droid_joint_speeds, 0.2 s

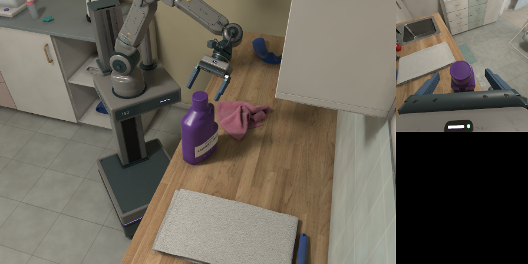R joints -47 21 -16 92 -46 80 111, 549 134 291, 33 -71 -63, -91 -43 0, 110. Torso joints 548. Camera 1472 -362 1092, -64 33 -69, 46 89 -1

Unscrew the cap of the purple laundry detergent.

[0.10, 0.04, -0.04, 0.11, -0.04, -0.21, 0.02, 0.00, 0.000]
